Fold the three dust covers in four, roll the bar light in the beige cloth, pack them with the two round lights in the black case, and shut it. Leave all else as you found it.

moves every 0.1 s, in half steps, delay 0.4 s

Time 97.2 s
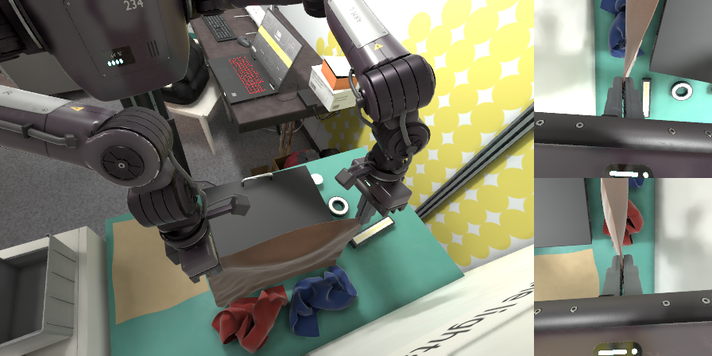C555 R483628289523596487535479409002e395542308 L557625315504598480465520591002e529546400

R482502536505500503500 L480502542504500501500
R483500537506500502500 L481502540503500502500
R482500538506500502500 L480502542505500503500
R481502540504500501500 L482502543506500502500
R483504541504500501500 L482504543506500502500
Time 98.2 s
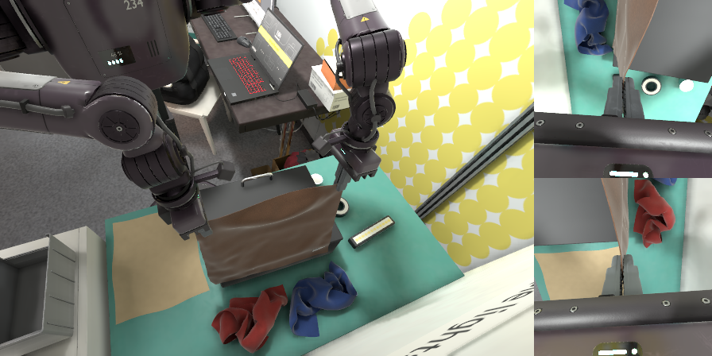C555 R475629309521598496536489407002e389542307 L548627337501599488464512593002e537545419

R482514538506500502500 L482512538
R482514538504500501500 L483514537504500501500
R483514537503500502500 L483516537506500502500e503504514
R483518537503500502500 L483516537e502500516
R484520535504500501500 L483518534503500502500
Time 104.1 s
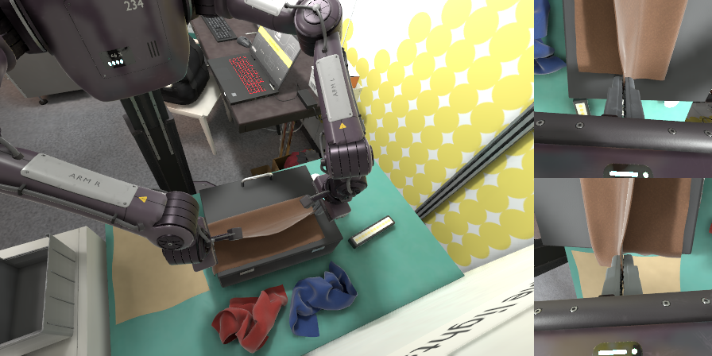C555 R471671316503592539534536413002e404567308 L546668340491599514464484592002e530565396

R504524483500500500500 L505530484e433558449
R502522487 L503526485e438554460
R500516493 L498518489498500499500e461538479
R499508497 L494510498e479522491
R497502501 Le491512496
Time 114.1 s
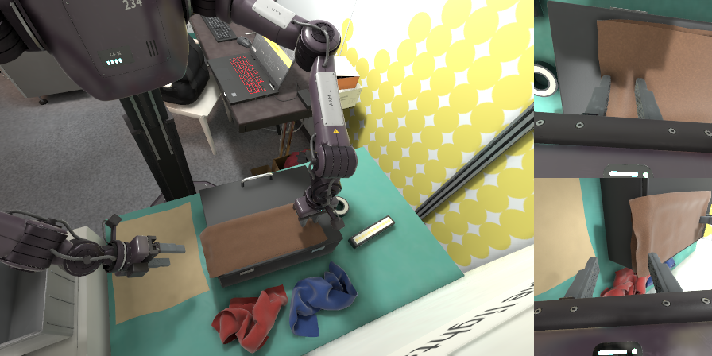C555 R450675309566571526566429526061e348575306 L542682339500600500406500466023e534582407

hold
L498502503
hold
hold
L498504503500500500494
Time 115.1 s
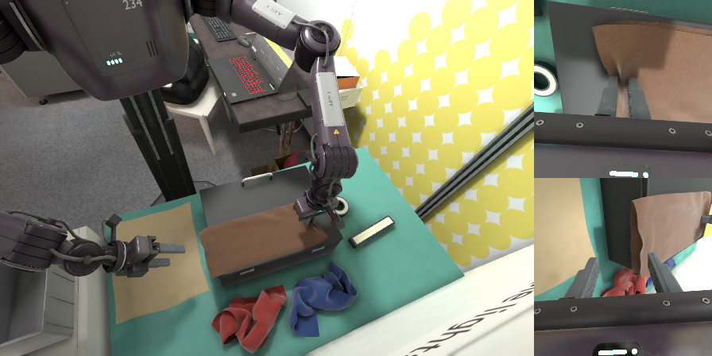C555 R450675309566571526566429526061e348575306 L542682339500600500406500466012e534582406

L495502504
hold
L498502503500500500495
hold
L498504503
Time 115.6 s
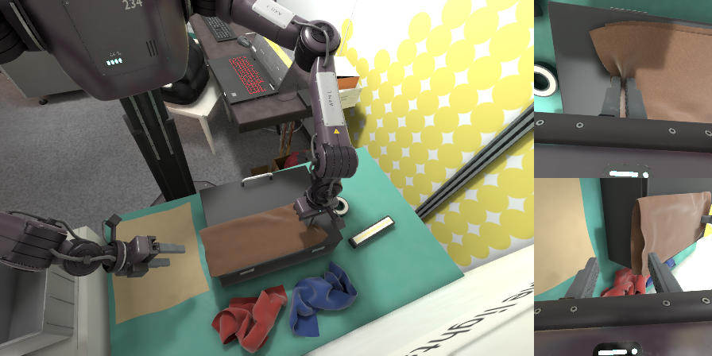C555 R450675309566571526566429526061e348575306 L542682339500600500406500466006e534582406

hold
hold
hold
hold
hold
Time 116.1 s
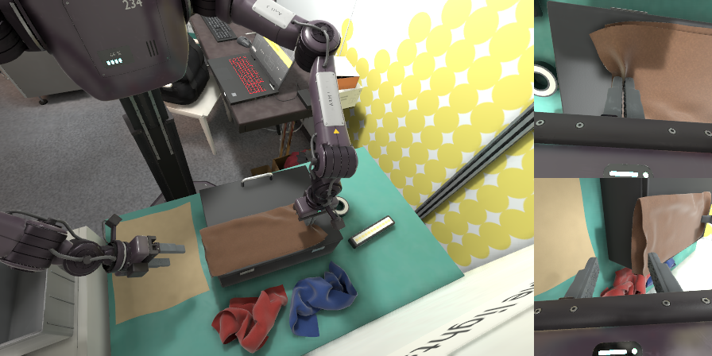C555 R450675309566571526566429526061e348575306 L542682339500600500406500466002e534582407

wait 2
L496496502
L493490503
L492484502
L490476501
L488472500
L488474500
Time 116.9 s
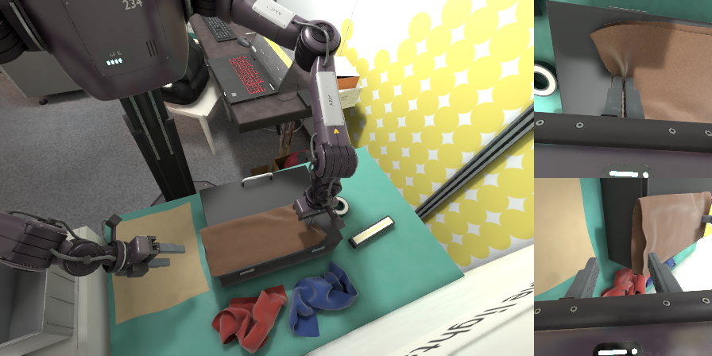C555 R450676309566571526566429526061e348575306 L542682339500600500406500466002e534582407

L491480499
L494486501
L496492499
L499496502
hold
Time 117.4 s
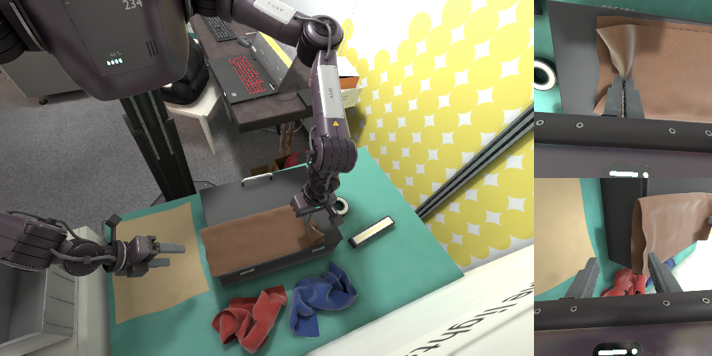C555 R450675309566571526566429526061e348575306 L539676339500600500406500466002e535580408

hold
hold
L497508501
L497518501
L496522502
L496522502501502498500
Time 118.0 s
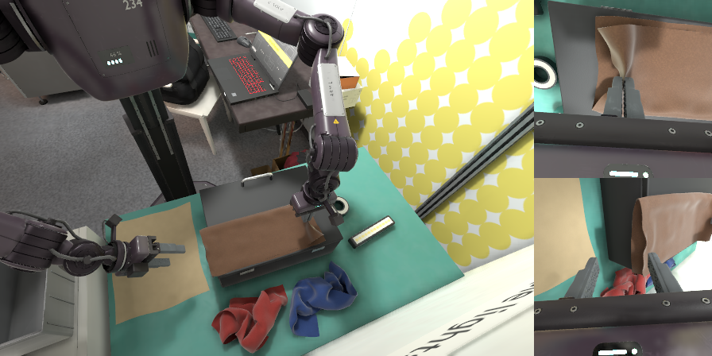C555 R450675309566571526566429526061e348575306 L539675338500600500406500466002e535579408

L496522502
L497520501
L499512502
hold
L499500504
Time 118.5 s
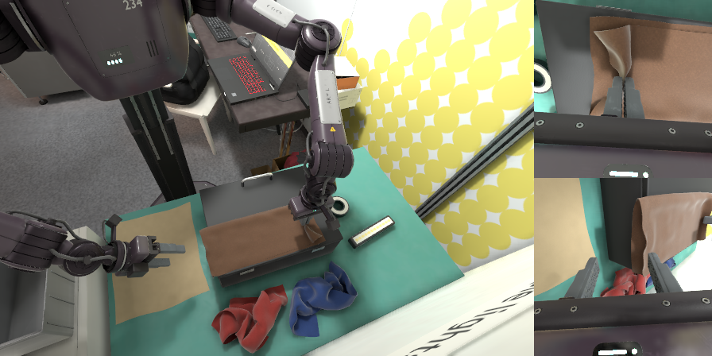C555 R450675309566571526566429526061e348575306 L538681338500600500406500467002e533582406

hold
hold
hold
hold
hold
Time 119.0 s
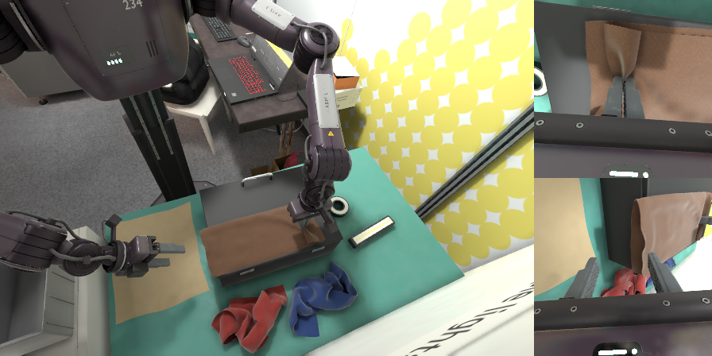C555 R450675309566571526566429526061e348575306 L538682338500600500406500467002e533583405

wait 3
L498502503
L504502505
L510500507
L518500512
L528500516
L531502518
L530502517
L528500519
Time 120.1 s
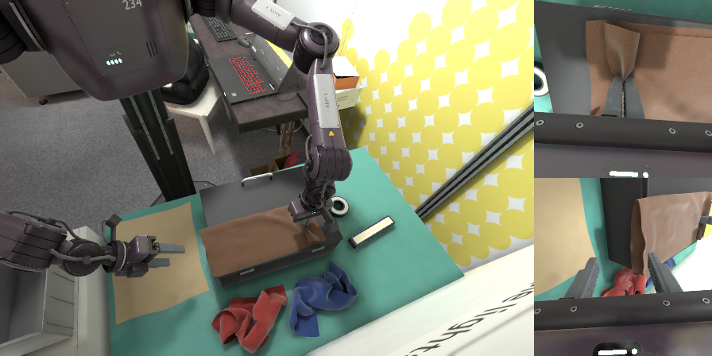C555 R450675309566571526566429526061e348575306 L539682338500600500406500467002e533583406

L530502517
L530502517
L530502517
L530502517
L530502517
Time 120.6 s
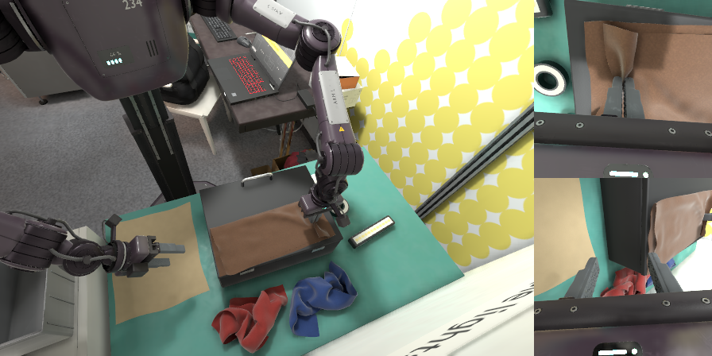C555 R450675309566571526566429526061e348575306 L547682342500600500406500467002e535582409

L526502515
L518502512
L511502509
hold
hold
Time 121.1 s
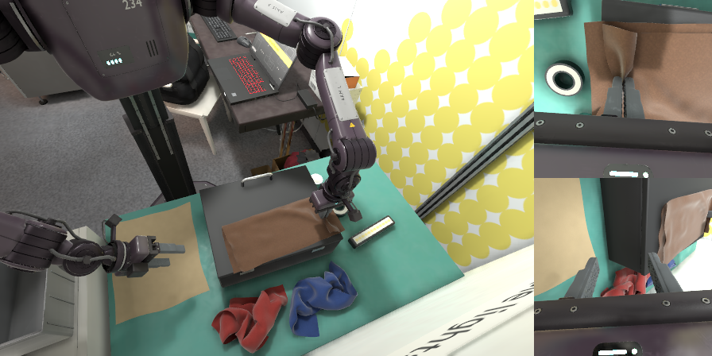C555 R450675309566571526566429526061e348575306 L555682346500600500406500467002e535582410

R499498502502500501500 L502502504500500500510
R497496501501500503500 L507502504500500500520
R496492499498500503500 L510500507
R494488498498500503500 L513500509500500500535
R491484499498500506500 L513498509
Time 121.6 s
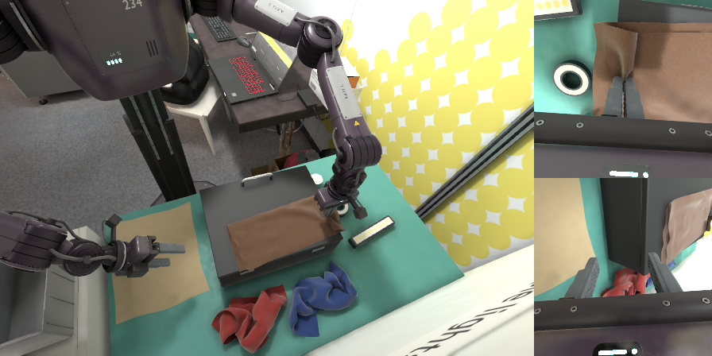C555 R450675309566571526566429526061e348575306 L558682347500600500406500467002e536582411

R489480498500502507500 L510496507499498502500
R486476496502508511500 L510484507497498505500
R483470496504514517500 L510472507496498507500
R480466494506516520500 L507462507496496509500
R477466495509518520500 L505460508495496511503
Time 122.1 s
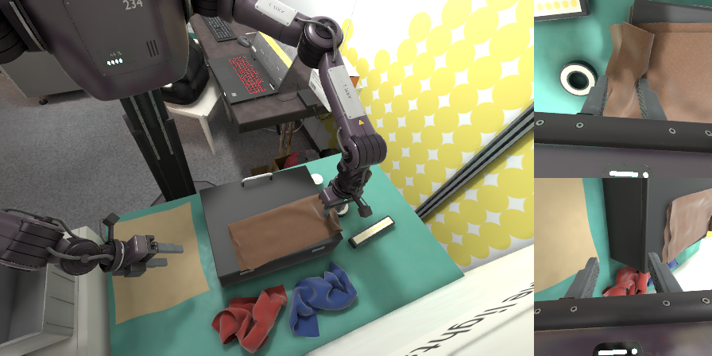C555 R449673309563573525568432526061e347573306 L561682349500600500406500467037e536582411

R478470493505520518500 L501468503494498517500
R478474490502522518500 L496476502493500522505
R477476487501522517500 L494478501490500522500
R478478486501522517500 L493482503490500522500e493496474
R477478485501524517500 L493484503492500523500e485490461
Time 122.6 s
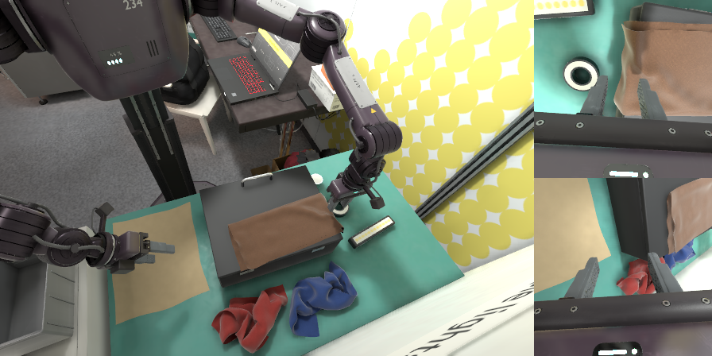C555 R444665307554581521581442514061e343568308 L564675350492600497407492464037e537579414

R477478485500524514500 L493482500492500523504
R475482484502522516500 L492482502490500522500e477506451
R473482483501522517500 L489486502490500522500e474508452
R474484481501522517500 L492488502491500521500
R476486482501522517500 L492486502491500521504
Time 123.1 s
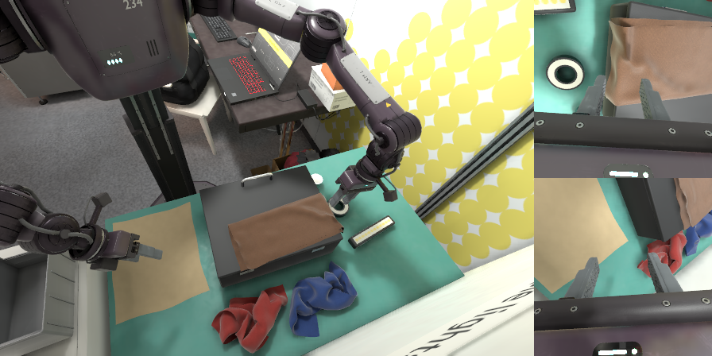C555 R437658303543590510590458492061e340563309 L564670350469594488412467466046e535577408

R479490484498518513500 L491490503492500519500
R485494490499512509500e510488495 L490494505496500514500
R489496498501506506500
L494498506499500502500
hold
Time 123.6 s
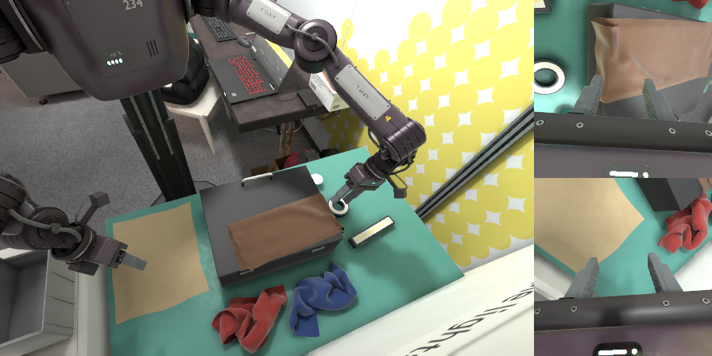C555 R431654297531595504592471473061e341561309 L563666349452586481420448469050e531579400

hold
hold
hold
L493498503
L492498505
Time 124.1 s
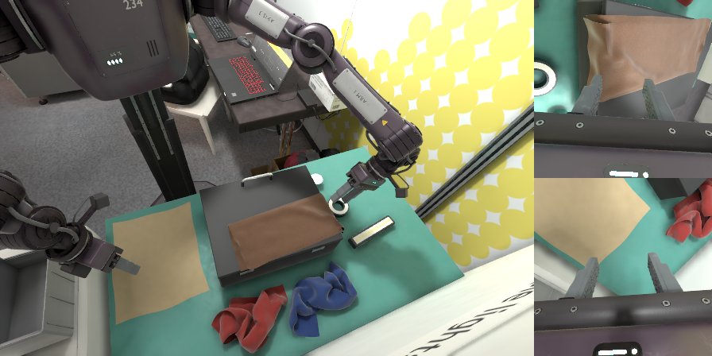C555 R429653296527596502591475468061e342559308 L562666350446582479424443470050e531580400

hold
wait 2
B501504500
B504515500
B508529500
B511539500
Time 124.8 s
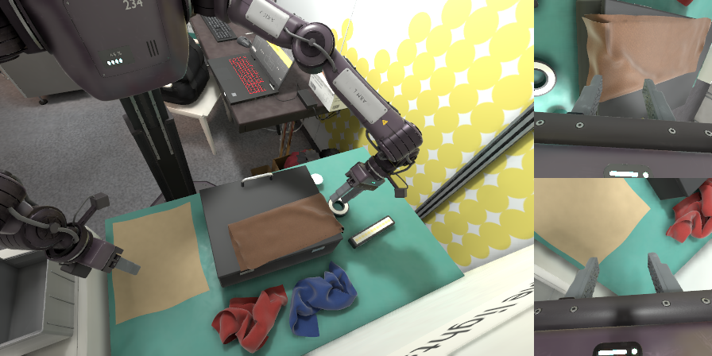C555 R429653296527596502591475468061e342559308 L562666350446582479424443470050e531580400

B511541501
B509536501
B506524500
R482500498499502497500
R480500494
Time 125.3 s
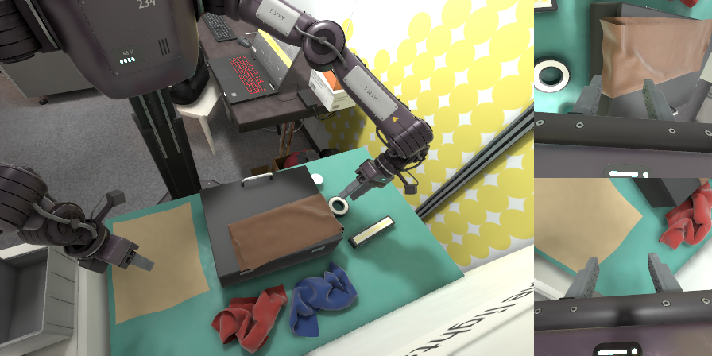C555 R442653300527596502591475468061e358559313 L574666354447582479424443470050e546580405

hold
hold
hold
R512498508
hold
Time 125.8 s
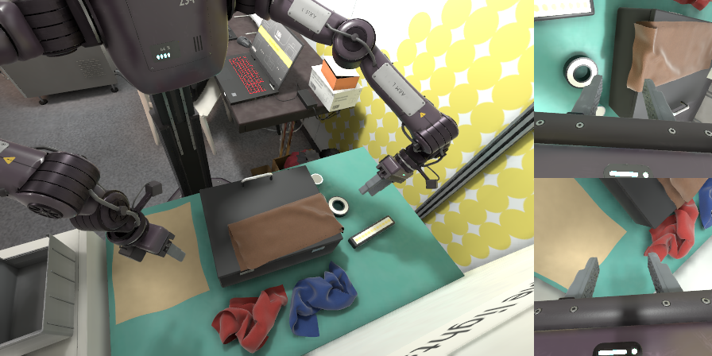C555 R450653303527596502591475467061e362559316 L583665356447582479424443471050e552579407

hold
hold
hold
hold
R501502503
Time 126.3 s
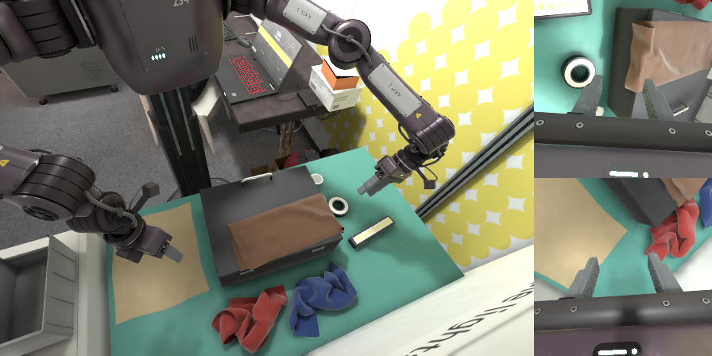C555 R451653303527596502591475468061e363559315 L584666357446582479424442470050e552580407

R501510503e507510497 L497498505e499506497
R499516502e507518497 L497496505e501508498
R499520502e507524497 Le503510499
R499524502e507528497 Le503510499
R496530502e507532497 Le504512501
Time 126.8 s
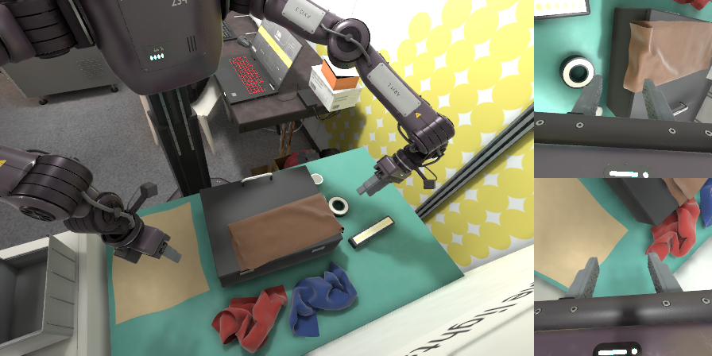C555 R450654303527596502591475467061e363559315 L583666357447582479424443470050e552580407

R497534501e507536497 Le504512501
R499536502e507538497 Le503514499
R499538502e507538497 Le503514499
R499538502e507538497 Le502514501
R499538502e507538497 Le500514500
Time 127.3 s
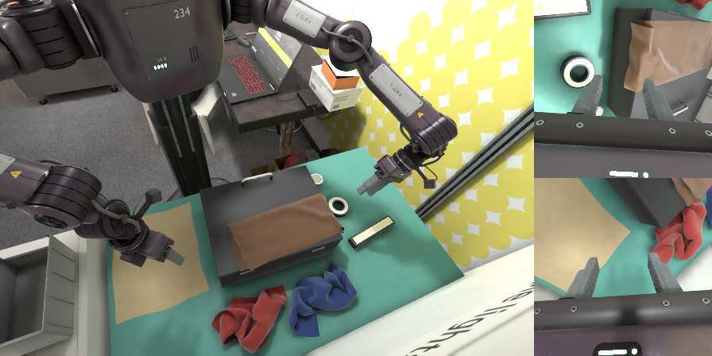C555 R450661303527596502591475468061e363566315 L583666357447582479424443470050e554582408

R499538502e507536497 Le501514498
R499536502e507536497 Le498516499
R497534501e506536499 Le498516499
R497530501e504536498 Le498516499
R499524502e504534498 L493500503e498516496
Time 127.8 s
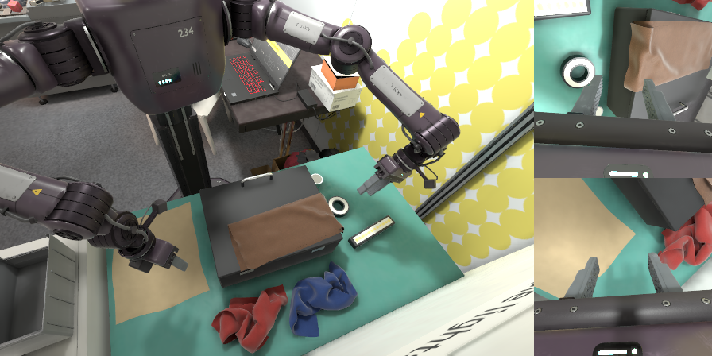C555 R451672303527596502591475468061e363577315 L583666357447582479424443470050e555585410

R498520503e504526498 L493500503e496512495
R498516503e507516497 Le496508495
R499508502e507510497 L495500504
hold
hold
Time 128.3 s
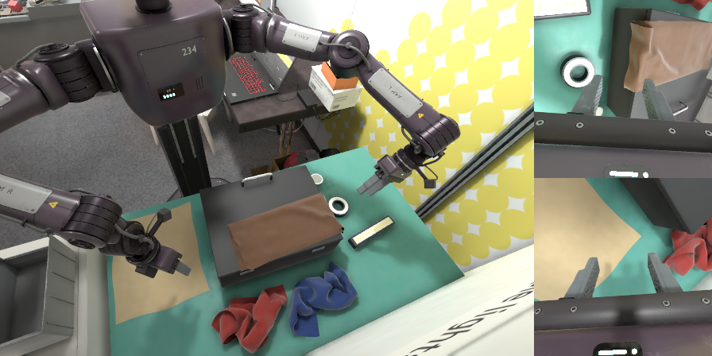C555 R451681303527596502591475468061e363587315 L583666357447582479424443470050e556589411

hold
L492508502497498505500
L489514502494496513505
L486522500492494519500e504524505
L482528498489492524510e506532513
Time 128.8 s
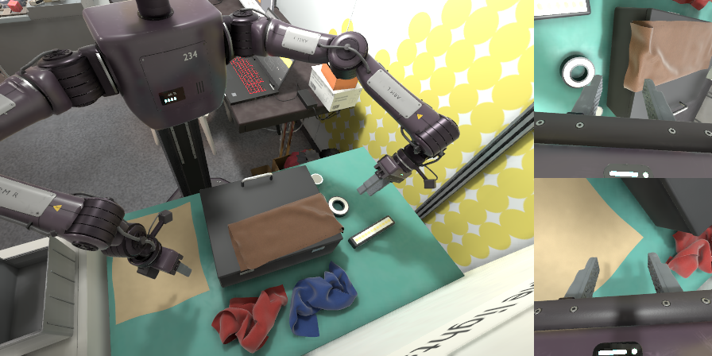C555 R451683303527596502591475468061e363589315 L583666357446582479424443470050e556589412

L481528497485490526500
L481528497485488526513
L479530496488490526500
L478528493488490526500
L477526492485490526500
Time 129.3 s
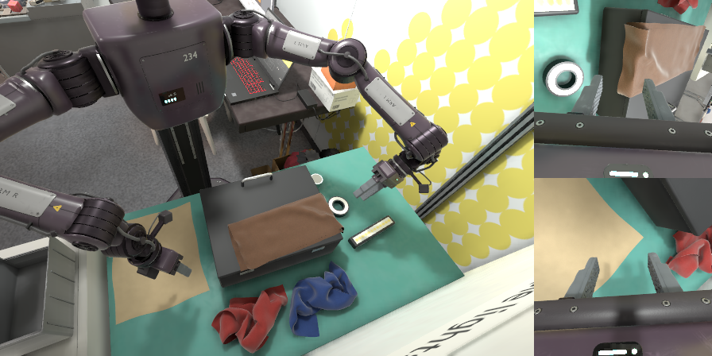C555 R451683303527596502591475468061e363589315 L580671356435570471436429472057e557594414

L477526492485492526500e493556507
L475524491484492525500
L475524491484492525500
L473524487485492523500e478562497
L471522486485492523500e477558502
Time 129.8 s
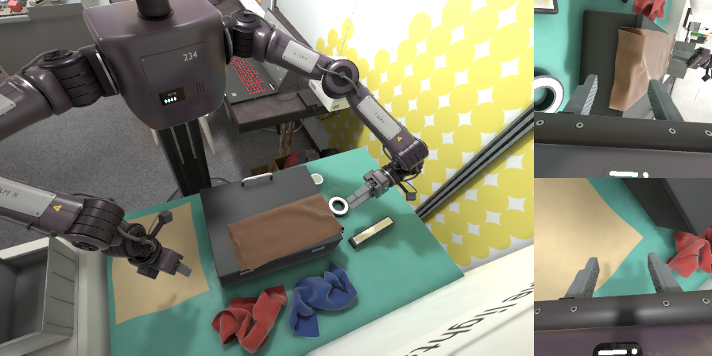C555 R451683303527596502591475468061e363589315 L575680353423547457459412477063e556608415

L478516490487492520500e478550497
L482512495491494513500e480538494
L489504498496498507500e486522496
L493498500e492510495
hold
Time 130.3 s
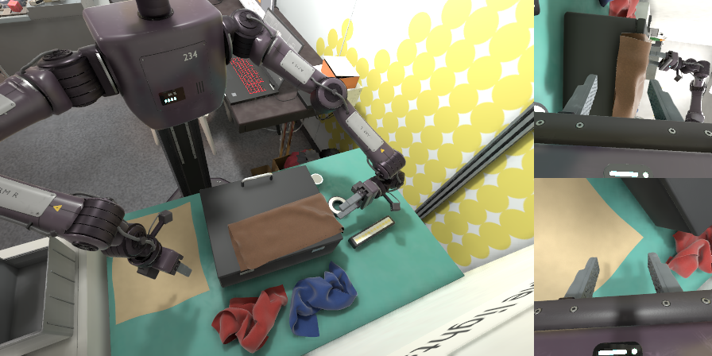C555 R451683303527596502591475468061e363589315 L568687349418519446484402490063e551626416

hold
hold
hold
L498496503
hold
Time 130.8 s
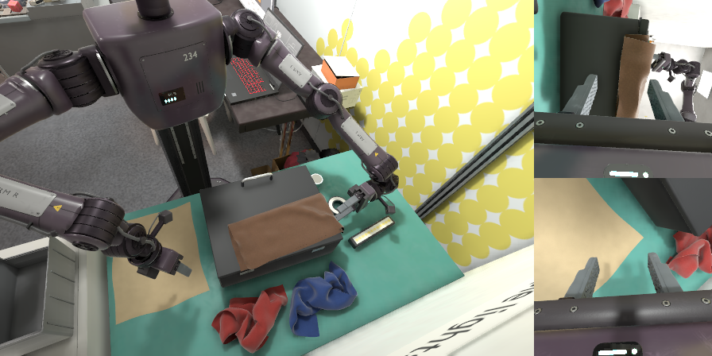C555 R451683303527596502591475468061e363589315 L567688349418516445487401491063e550628416

L495496504
hold
hold
L490496501
L481494497e511490512
L476492494
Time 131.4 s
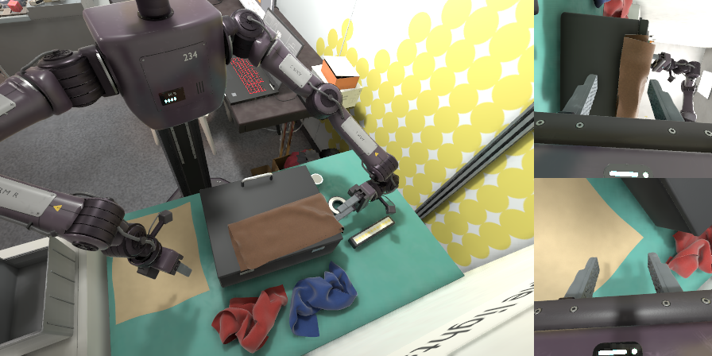C555 R451683303527596502591475468061e363589315 L567688349418516445487401491063e550628416

L473490494500500500497
L474490495
L482488498
L489484498
L496482502
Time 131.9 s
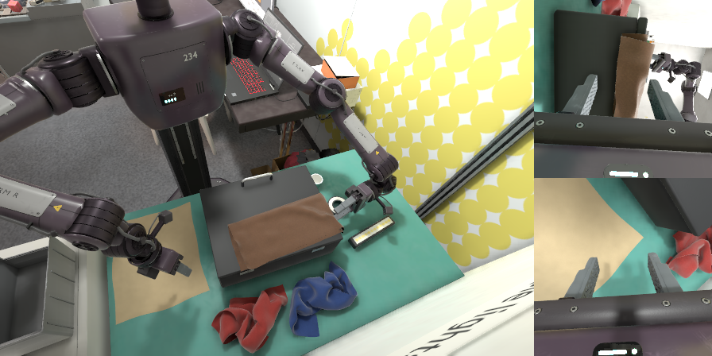C555 R451683303527596502591475468061e363590315 L564688347418516444487401491063e552626418

L498480503500500500492
L499482504500498500487
L504484505
L507486507500500500489
L506488506
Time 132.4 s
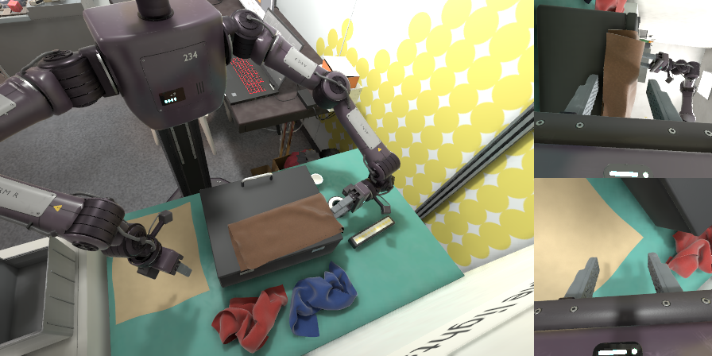C555 R451683303527596502591475468061e363589315 L561684347418516445487401491054e555622422

L501490503500500500494
L494492501
L493492500
hold
hold
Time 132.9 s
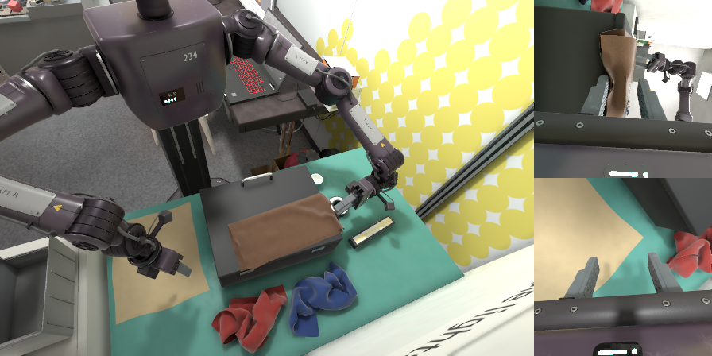C555 R451683303527596502591475468061e363589315 L563681347419516444487401491031e557620424

L496498502
hold
hold
L496498502
hold
L497500501
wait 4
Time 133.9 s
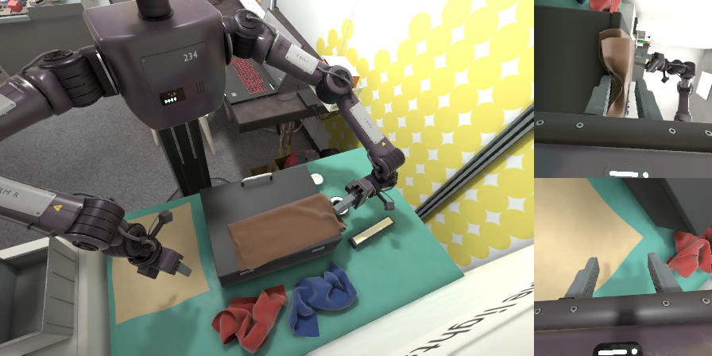C555 R451683303527596502591475468061e363589315 L562680347419516444487401491030e557619424

L494498501500500500492
L493500500500500500484
L491502499
L491502499
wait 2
L491492499500500500497
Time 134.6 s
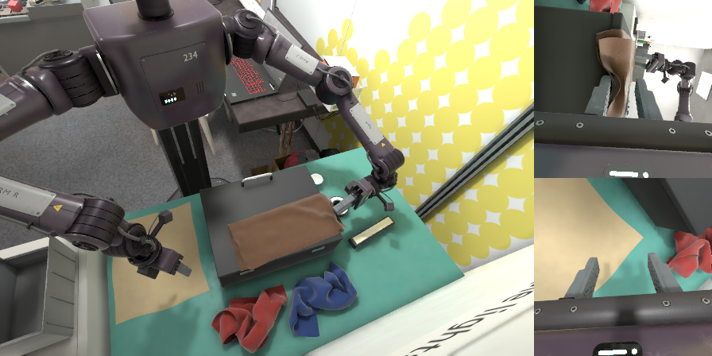C555 R451683303527596502591475468061e363589315 L562680347419516444487401491030e557620424

L491494499
L491494499499502502493
R497500501 L491494499499502502493
hold
hold
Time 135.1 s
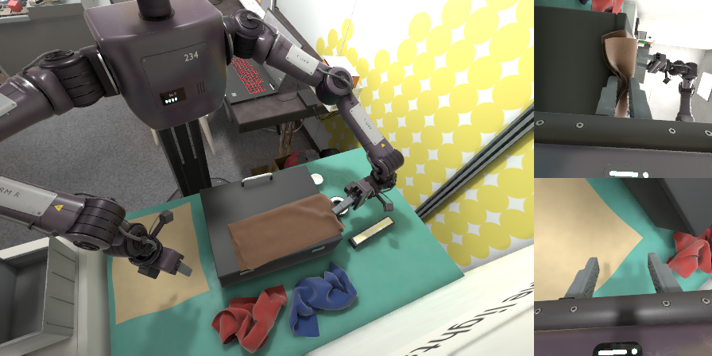C555 R451683303527596502591475468061e363589315 L562681347419517444487401490014e557620424

hold
L494496501500500500500
hold
hold
hold
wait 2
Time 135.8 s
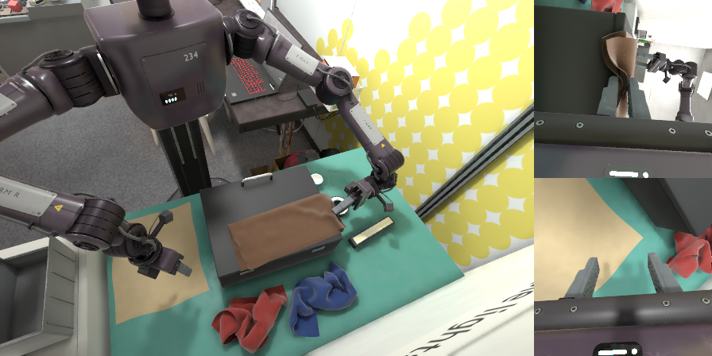C555 R451683303527596502591475468061e363590315 L562681347418516444487401490012e557620424

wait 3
L494496501500500500510
L496494502500500500508
hold
L499494502
L501494503
L502494504
hold
hold
L496496502
